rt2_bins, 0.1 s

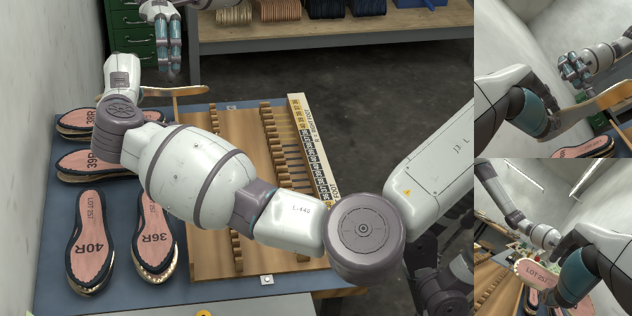R 697 -137 201, 0 72 -69, -3 69 72, 58, tips 22 17 154, 30 95 155, 5 96 155. L 786 -78 202, 4 -70 -71, -2 71 -70, 3, tips 22 -45 153, 30 -68 154, 5 -68 154. Base. Camera 712 1062 993, -10 -75 -66, -99 12 1

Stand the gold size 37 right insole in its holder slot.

0 131 113 127 119 128 128 111 128 128 128 128 128 128 128 128 128 128 128 128 128 128 128 255 128 128 128 128 128 128 128 128 128 128 128 128
